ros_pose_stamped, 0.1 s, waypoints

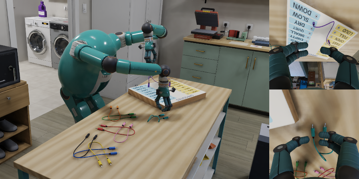R 658 -185 38, 8 -5 -100, 87 -49 9, 22, tips 0 -20 130, 12 19 131, -12 19 131. L 434 105 225, 25 0 -97, 1 100 1, 29, tips 0 24 130, 12 -22 131, -12 -22 130. Base. Camera 1199 -1539 705, -45 82 -35, 87 49 6
right_pose: {position: {x: 0.6580, y: -0.1846, z: 0.0382}, orientation: {x: 0.863, y: 0.504, z: 0.021, w: 0.041}}
right_gripper: {position: 0.0221}
right_thumb: {thumb_x: 0.0000, thumb_y: -0.0203, thumb_z: 0.1297}
right_index: {index_x: 0.0115, index_y: 0.0189, index_z: 0.1309}
right_middle: {middle_x: -0.0115, middle_y: 0.0190, middle_z: 0.1309}
left_pose: {position: {x: 0.4340, y: 0.1048, z: 0.2246}, orientation: {x: 0.003, y: 0.992, z: 0.003, w: 0.127}}
left_gripper: {position: 0.0292}
left_thumb: {thumb_x: 0.0000, thumb_y: 0.0239, thumb_z: 0.1298}
left_index: {index_x: 0.0115, index_y: -0.0224, index_z: 0.1307}
left_middle: {middle_x: -0.0115, middle_y: -0.0224, middle_z: 0.1304}
base: {forward: 0.0000, left: 0.0000, turn_left: 0.000}

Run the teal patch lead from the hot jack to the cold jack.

right_pose: {position: {x: 0.6590, y: -0.1863, z: 0.0082}, orientation: {x: 0.862, y: 0.504, z: 0.021, w: 0.041}}
right_gripper: {position: 0.0220}
right_thumb: {thumb_x: 0.0000, thumb_y: -0.0205, thumb_z: 0.1298}
right_index: {index_x: 0.0115, index_y: 0.0190, index_z: 0.1310}
right_middle: {middle_x: -0.0115, middle_y: 0.0191, middle_z: 0.1310}
left_pose: {position: {x: 0.4348, y: 0.1053, z: 0.2238}, orientation: {x: 0.003, y: 0.992, z: 0.004, w: 0.125}}
left_gripper: {position: 0.0290}
left_thumb: {thumb_x: 0.0000, thumb_y: 0.0232, thumb_z: 0.1300}
left_index: {index_x: 0.0115, index_y: -0.0225, index_z: 0.1306}
left_middle: {middle_x: -0.0115, middle_y: -0.0234, middle_z: 0.1307}
base: {forward: -0.0002, left: -0.0001, turn_left: 0.000}
